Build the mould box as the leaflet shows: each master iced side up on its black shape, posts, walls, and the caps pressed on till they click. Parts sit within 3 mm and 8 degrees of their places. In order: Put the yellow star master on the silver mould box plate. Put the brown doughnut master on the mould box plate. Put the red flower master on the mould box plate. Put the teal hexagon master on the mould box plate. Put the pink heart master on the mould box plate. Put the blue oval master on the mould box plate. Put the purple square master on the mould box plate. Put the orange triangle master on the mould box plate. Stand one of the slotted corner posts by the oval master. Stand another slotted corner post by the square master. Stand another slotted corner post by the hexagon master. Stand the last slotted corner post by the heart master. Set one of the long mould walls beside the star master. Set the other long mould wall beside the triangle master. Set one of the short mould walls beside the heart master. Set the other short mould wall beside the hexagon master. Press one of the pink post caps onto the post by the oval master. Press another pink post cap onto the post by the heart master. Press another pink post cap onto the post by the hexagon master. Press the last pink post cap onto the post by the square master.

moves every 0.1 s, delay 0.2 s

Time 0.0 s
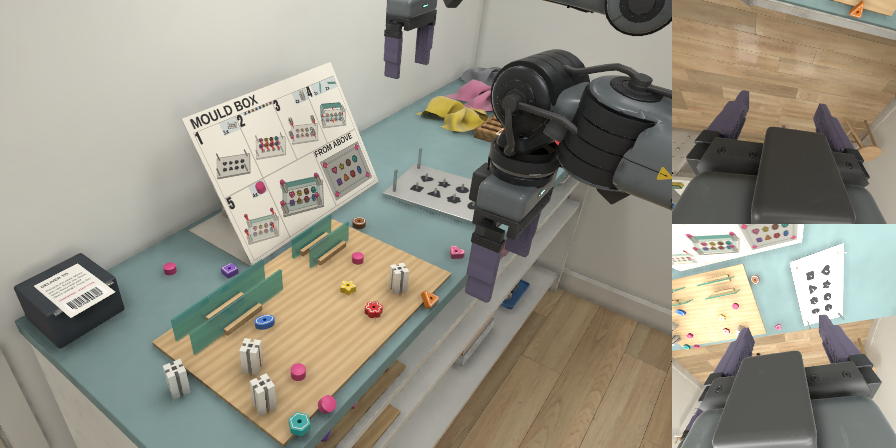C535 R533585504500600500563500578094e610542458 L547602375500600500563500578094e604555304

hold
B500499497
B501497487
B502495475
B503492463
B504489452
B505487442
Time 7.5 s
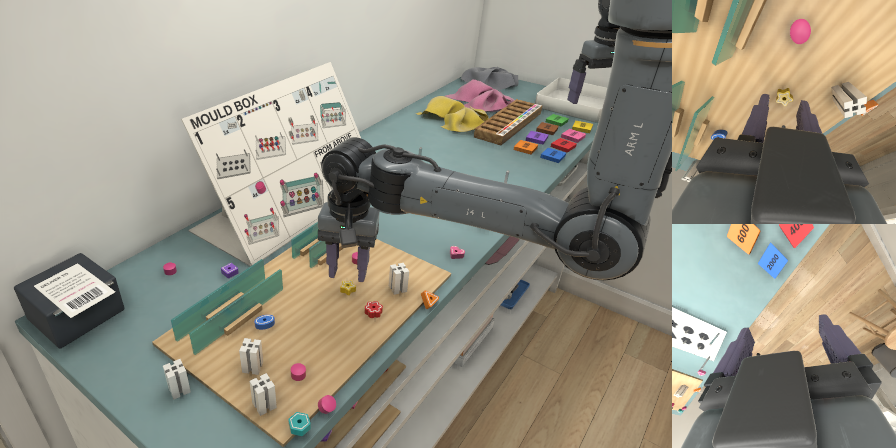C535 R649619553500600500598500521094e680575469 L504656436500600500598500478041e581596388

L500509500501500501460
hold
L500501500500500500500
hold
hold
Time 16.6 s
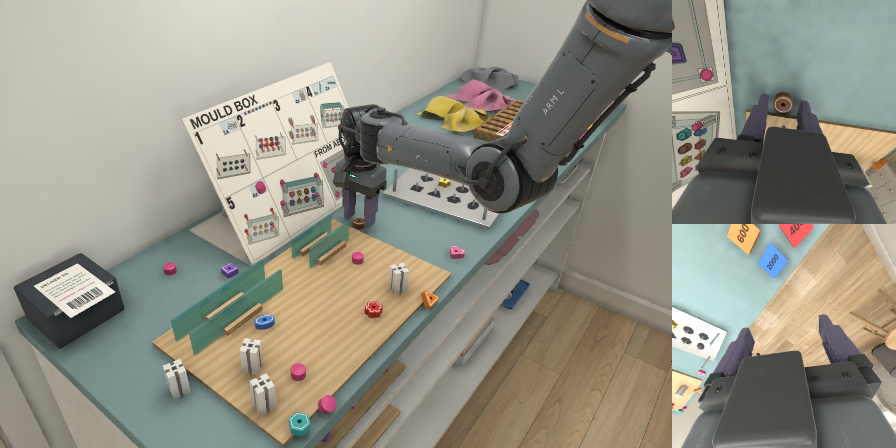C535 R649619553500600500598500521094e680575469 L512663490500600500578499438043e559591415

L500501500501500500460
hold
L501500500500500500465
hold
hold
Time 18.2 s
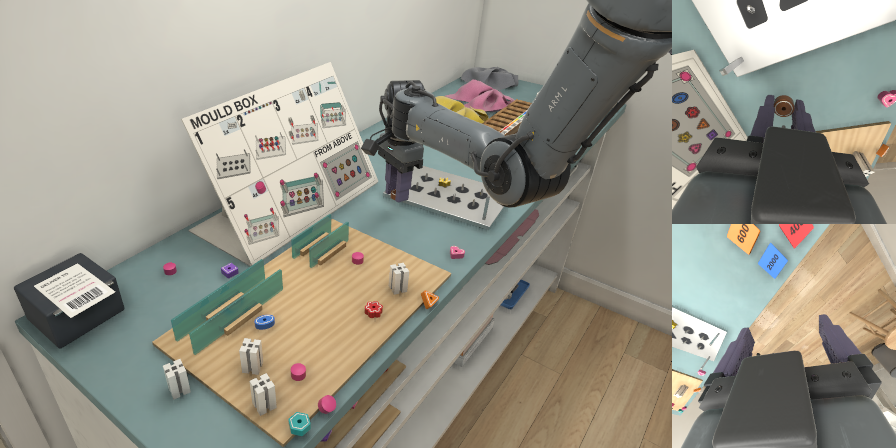C535 R649619553500600500598500521094e680575469 L535653503500600500543500410028e565590419

L552500529500521499500
L549500528501515500500
L540500522501509500500
L530501516
L516504509
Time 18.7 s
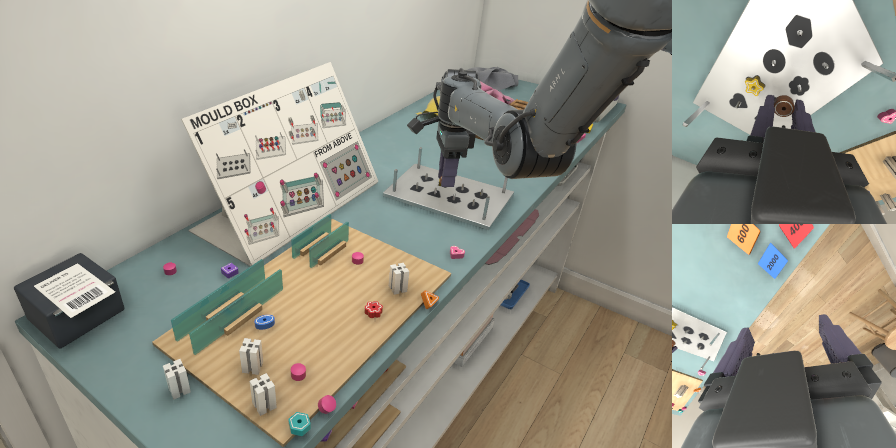C535 R649619553500600500598500521094e680575469 L567653520499600500497500400028e572585432

L506506503
L501505500
L500503500
hold
hold
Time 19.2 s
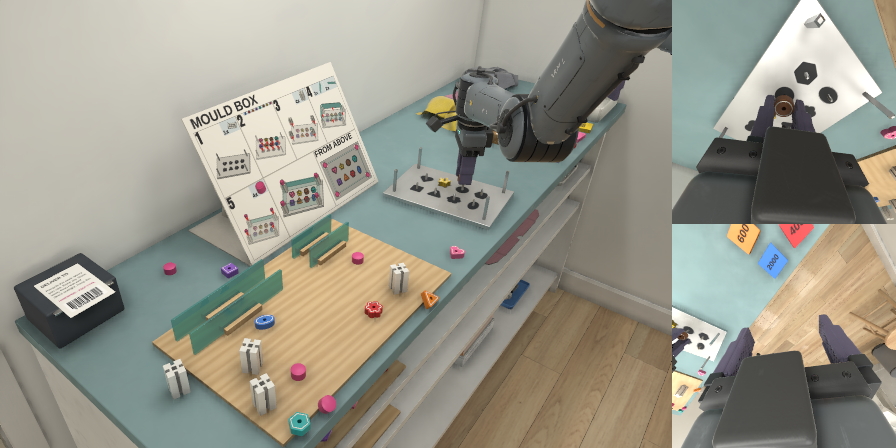C535 R649619553500600500598500521094e680575469 L573655523500600500496500400028e573583435

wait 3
L500501500
L500502500
L500503500
L500504500
L500505500
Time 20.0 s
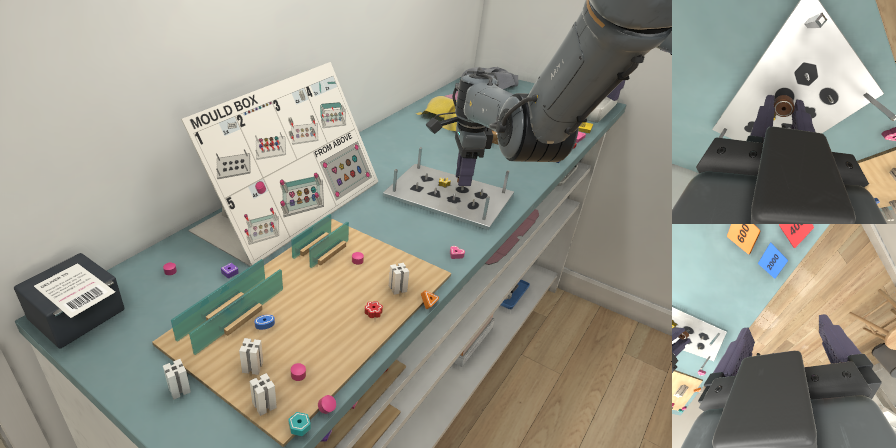C535 R649619553500600500598500521094e680575469 L573656523500600500496500400028e572583435

L500505500
L500506500
L500506500
L500505500
L500505500
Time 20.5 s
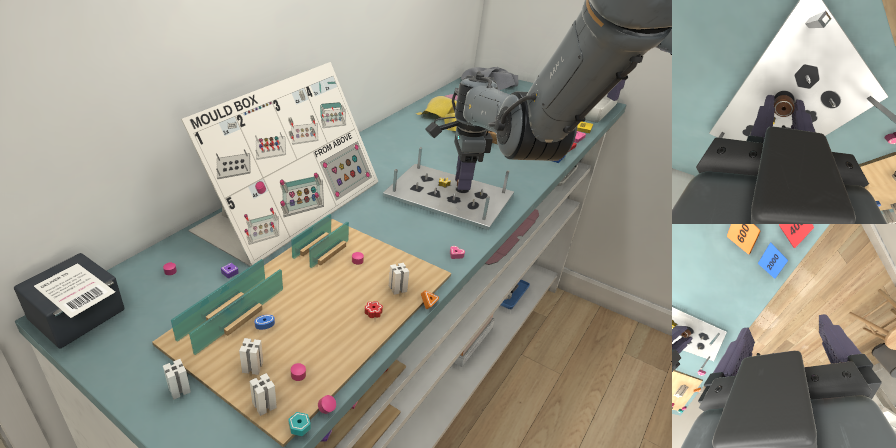C535 R649619553500600500598500521094e680575469 L573659523500600500496500400028e572583436

L500504500
L500502500
hold
hold
L500500500500500500515
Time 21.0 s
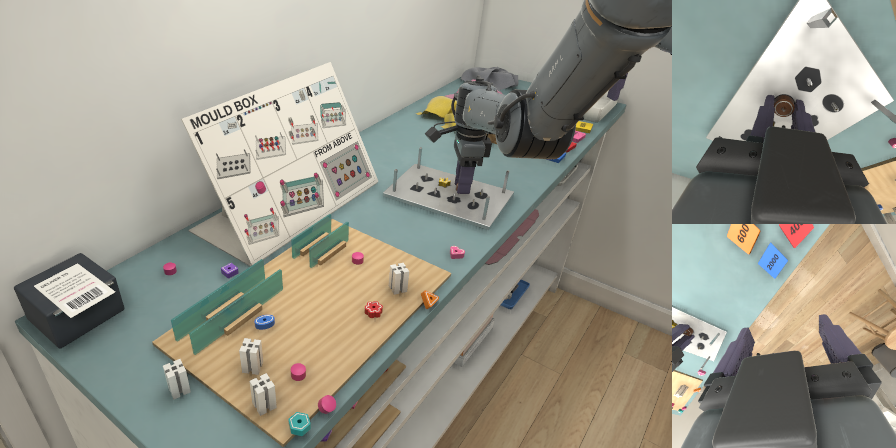C535 R649619553500600500598500521094e680575469 L573661523500600500496500400028e572582436

L500500500500500500507
hold
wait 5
L499495499
L499490499
L499493499e505504496
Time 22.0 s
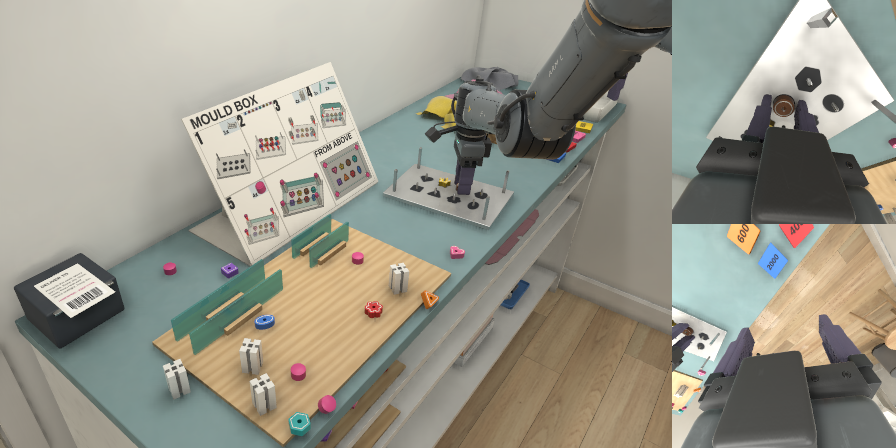C535 R649619553500600500598500521094e680575469 L573661523500600500496500400035e572583436

Le509503496
hold
Le507501499
hold
L498492493500497500508
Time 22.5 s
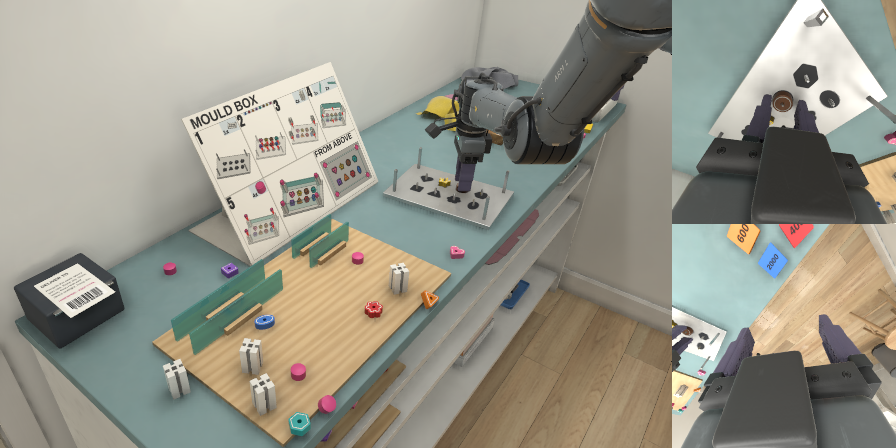C535 R649619553500600500598500521094e680575469 L573659523500600500496500400035e575584434

L490477482500493500500
L482473468500488500500
L476481456499483500500
L471491448499480500500
L469497445500479500500
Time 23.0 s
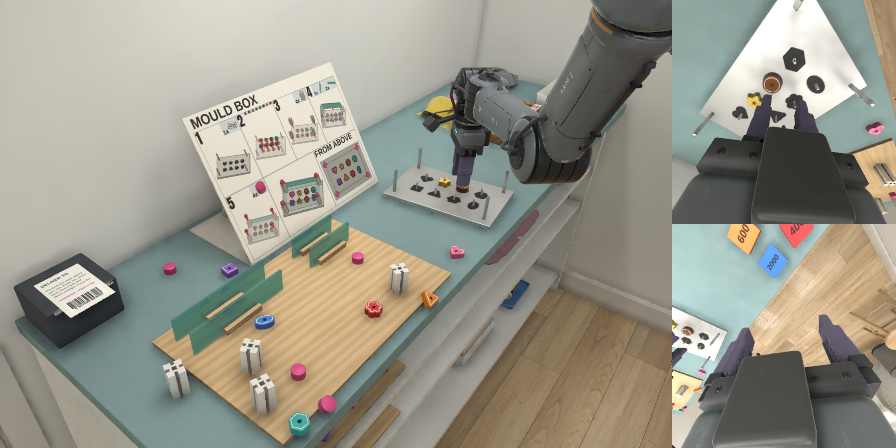C535 R649618553500600500598500521094e680575469 L568651515500600501507501400037e575589424

L469500444499479500500
L469501445499478500500e497507455
L469500445499478500500
L469500444499479500500
L469501444500478501500
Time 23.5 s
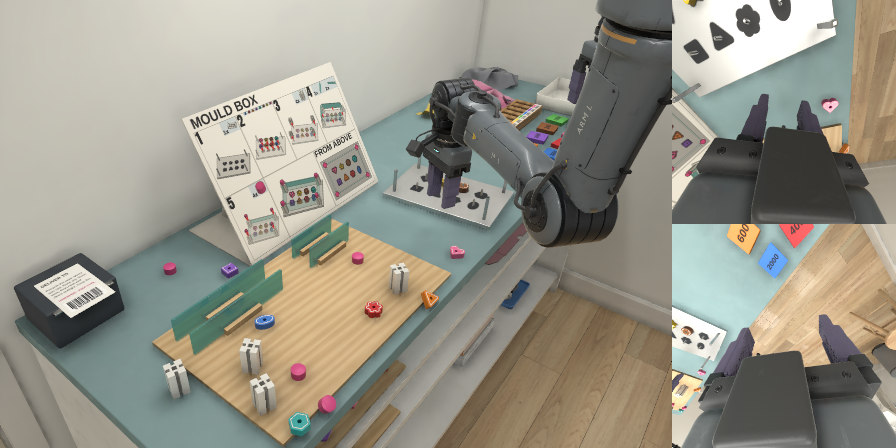C535 R649619553500600500598500521094e680575469 L552648486500600500545500411043e575596398

L469501445500478501500
L469501446499479500500
L469500446499479500500
L470500446499480500500
L470501445500483500500
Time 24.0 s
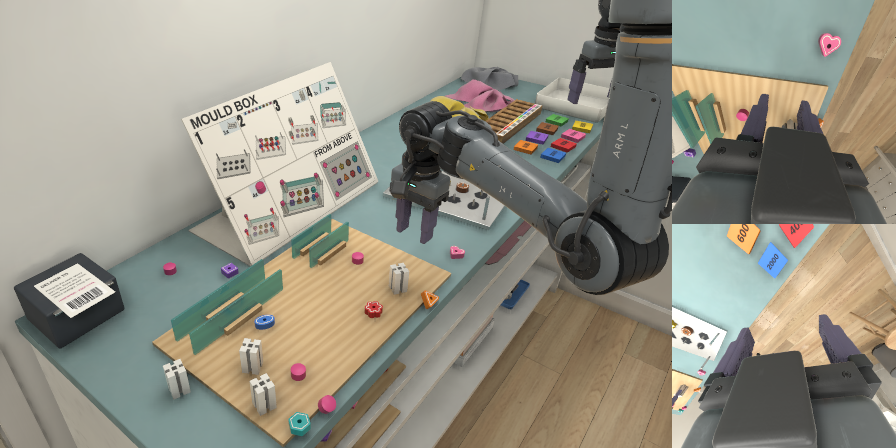C535 R649619553500600500598500521094e680575469 L533648452500600500580500440043e583595376

L471501449500488501500e515497495
L475500455499493501500
L481500467499497500500
L490501483
L496501494
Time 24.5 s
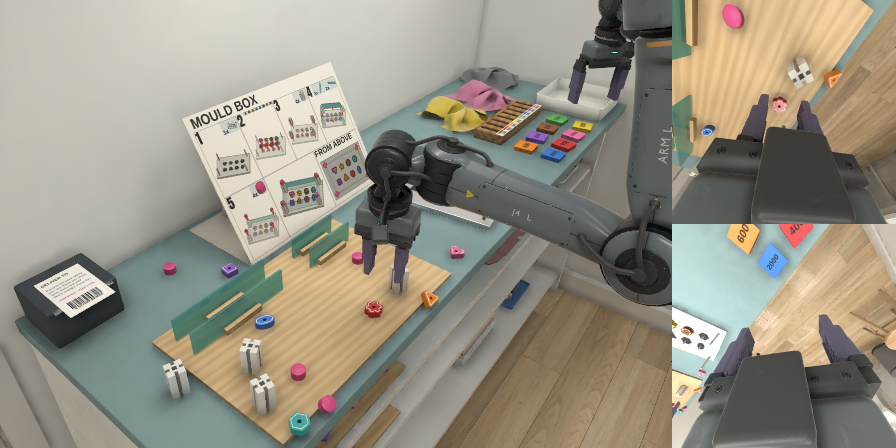C535 R649619553500600500598500521094e680575469 L517648424500600500592500461043e591594375

L498500498
hold
hold
L500500500
hold
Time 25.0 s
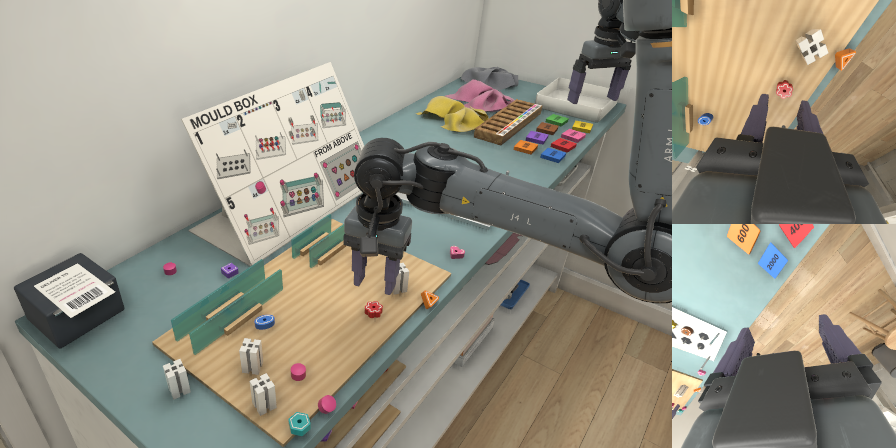C535 R649619553500600500598500521094e680575469 L515648422500600500592500461043e591594375

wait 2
Le497500497
hold
L500501500e495500496
L501503500e495500497
L501508500e499500501
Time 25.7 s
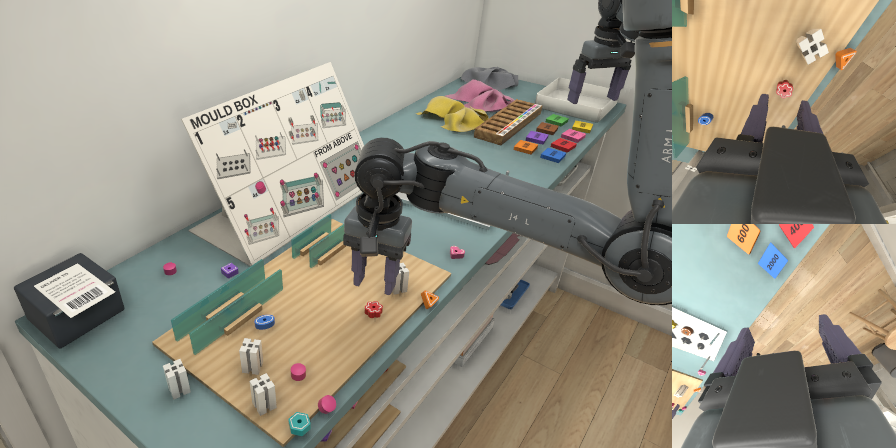C535 R649619553500600500598500521094e680575469 L515648421500600500592500460043e590594374

L501517501
L500524501
L500526500
L500523500
L500515500
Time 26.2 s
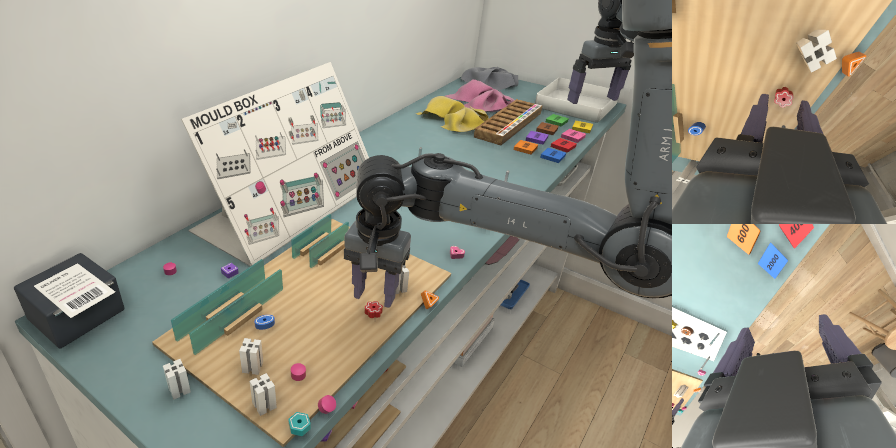C535 R649619553500600500598500521094e680575469 L516658422501600500592499460043e592595380

L500508500500500501460
L500503500500500501460
L501501500500500500460
hold
L500499500500500500462
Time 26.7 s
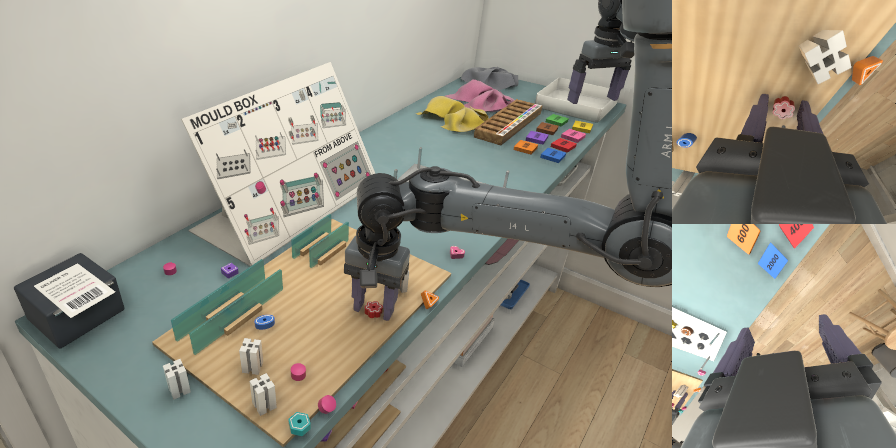C535 R649619553500600500598500521094e680575469 L516662422500600500592500461043e594595383

hold
hold
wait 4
L500496500
L500490500
L499478500
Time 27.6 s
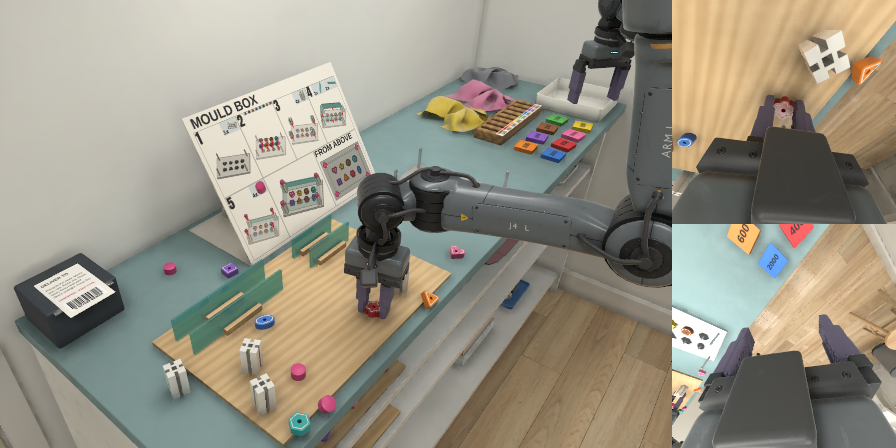C535 R649619553500600500598500521094e680575469 L516662422500600500592500461028e594595382

L500469502
L505471509500499500500
L511479519500498499500
L518488532500496499500
L523496543500494500500
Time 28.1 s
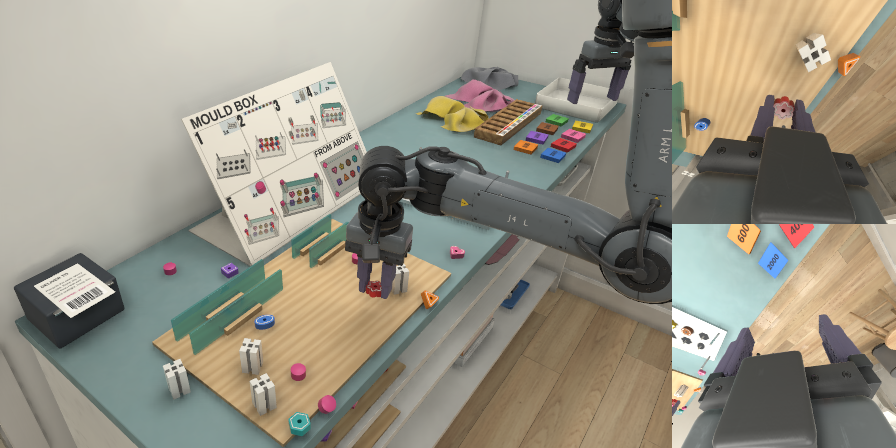C535 R649619553500600500598500521094e680575469 L517649424499600500592500462028e587594372

L527500549500493500500
L529500552501493499500e474503513
L529500553501493499500
L529500553501493500500
L529500553501493500500
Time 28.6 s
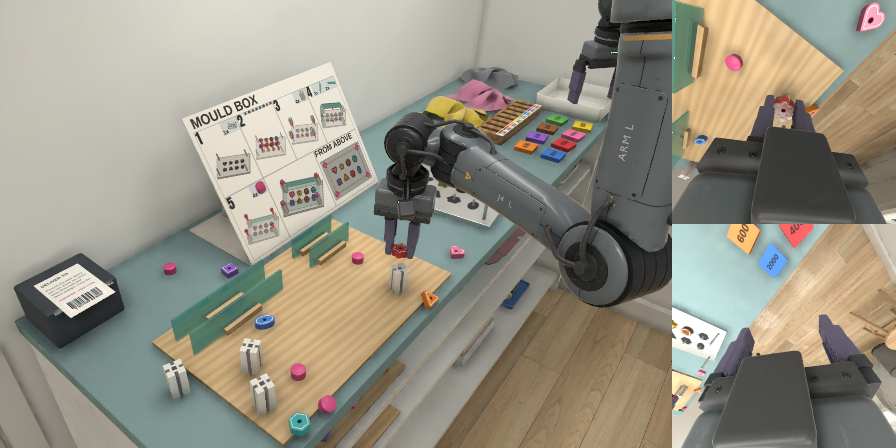C535 R649619553500600500598500521094e680575469 L531647449500600500596500473028e573595376

L529500553500493499500
L529499553500493499500
L529499553501493500500
L530500553501493500500
L529500553501493500500
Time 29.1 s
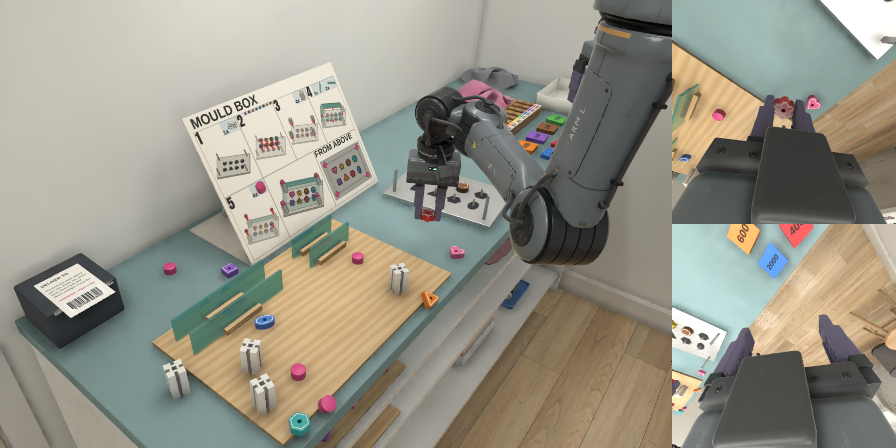C535 R649619553500600500598500521094e680575469 L548647478500600499599500486028e568596398

L528501551501495500500
L527503548500497500500
L522511539500498500500
L515517528
L508517514
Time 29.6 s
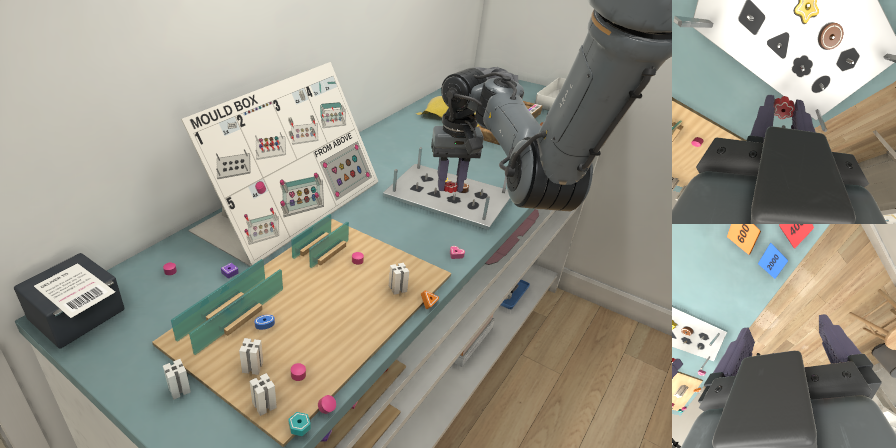C535 R649619553500600500598500521094e680575469 L563649506500600499600500496028e576590423

L503512504
L500506500
L500503499
hold
L499501500
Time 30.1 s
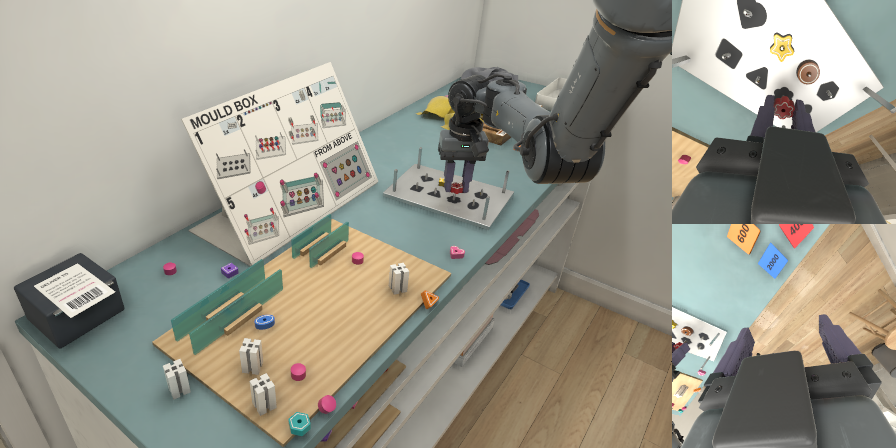C535 R649619553500600500598500521094e680575469 L567655512500600500600500496028e580588427

hold
L500500500
hold
hold
hold
hold
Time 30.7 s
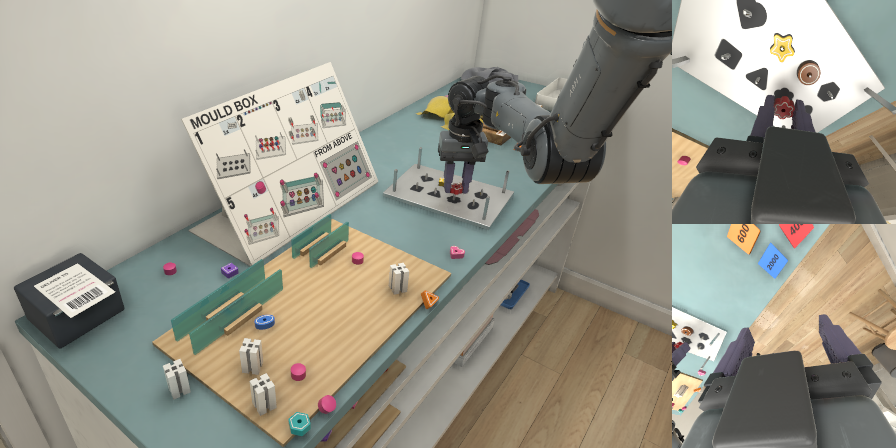C535 R649619553500600500598500521094e680575469 L566656512500600500600500496028e581588427

L500501500500499500500
L500502500500498500500
L500504500
L500505500
L500505500
L500505500
L501506499
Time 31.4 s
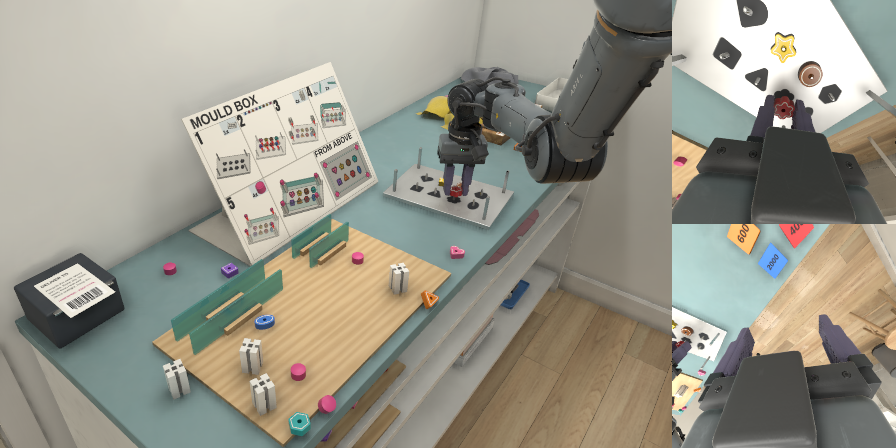C535 R649619553500600500598500521094e680575469 L566657512500600500600500498028e581588428

L501506499
L501506499
L501506499
hold
hold
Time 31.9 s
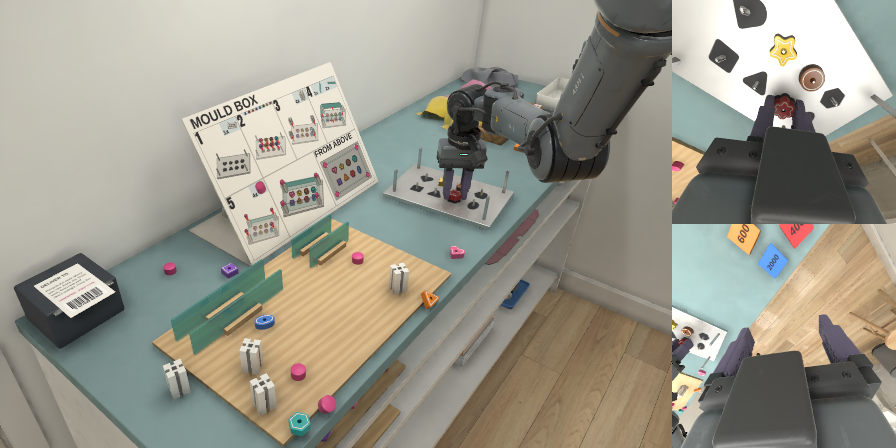C535 R649619553500600500598500521094e680575469 L566661512499600500600501498028e582587428

hold
L501501499500500499514
L501501499500500499507
hold
hold
hold
